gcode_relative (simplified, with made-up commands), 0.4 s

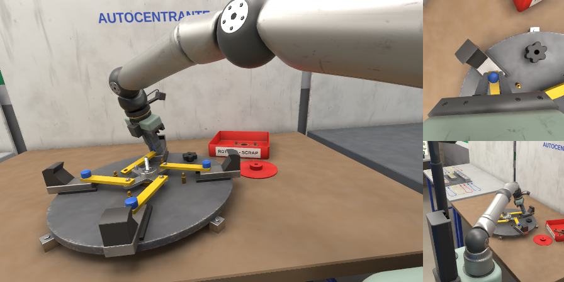R 636 461 75, 31 -18 -93, -64 -76 -7, 22. Camera -4 332 287, 95 -8 -30, -9 -99 -5

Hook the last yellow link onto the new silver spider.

G91 G1 X0.9 Y-1.4 Z8.6 A5.9 B6.8 C3.8 S0.0
